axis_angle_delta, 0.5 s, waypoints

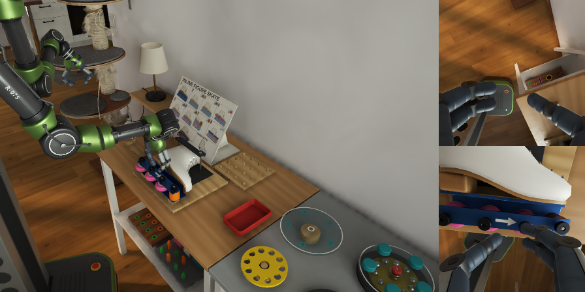R 497 -5 148, 2 3 -100, 59 -81 -1, 27, tips 0 -23 145, 12 22 147, -12 22 146. L 204 601 249, 0 0 -100, 100 -7 0, 38, tips 0 28 129, 12 -27 131, -12 -27 130. Base. Camera 406 -1079 960, 25 79 -56, 96 -28 3

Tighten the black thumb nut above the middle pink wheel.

right position: -0.8 1.6 0.1; rotation: 0.04 -0.24 0.97 61.5; thumb: 0.0 0.0 0.0; index: 0.0 0.0 0.0; middle: 0.0 0.0 0.0
left position: 0.0 0.0 0.0; rotation: 0.98 0.18 0.00 0.1; thumb: 0.0 -0.1 0.0; index: 0.0 0.0 0.0; middle: 0.0 0.0 0.0
base: 0.0 0.0 0.0
